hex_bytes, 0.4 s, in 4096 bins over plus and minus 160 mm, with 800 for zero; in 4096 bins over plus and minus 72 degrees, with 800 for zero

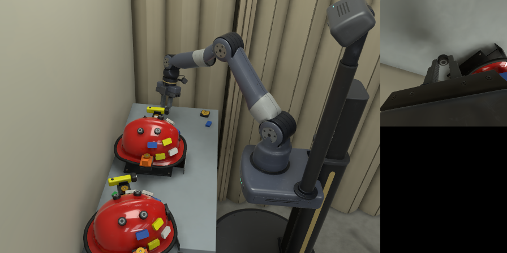R -67 1021 1452, -13 95 -29, 80 -7 -59, 24. Base. Camera 1125, 3 61 79, 100 -5 0

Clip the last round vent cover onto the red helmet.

5178924BD77778B87CFF1800800800
